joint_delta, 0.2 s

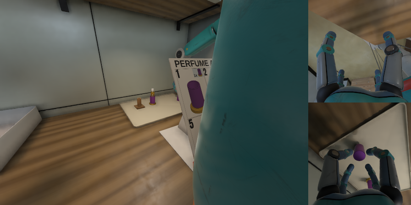R joints 40 101 -73 69 -64 64 77, 306 -728 74, -1 0 -100, 23 97 0, 46, tips 0 -29 123, 30 0 123, 0 29 123, -29 0 123. L joints 82 43 -68 123 -89 93 6, 335 105 165, 0 0 -100, 0 -100 0, 126, tips 0 73 123, 73 0 123, 0 -73 123, -73 0 123. Torso joints 483. Base. Head -60 23. Camera 123 -80 263, 47 -79 -39, -86 -51 0

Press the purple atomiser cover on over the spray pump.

R490493496499499481500499t500500500i500500500m500500500r500500500 B500500500 E500500
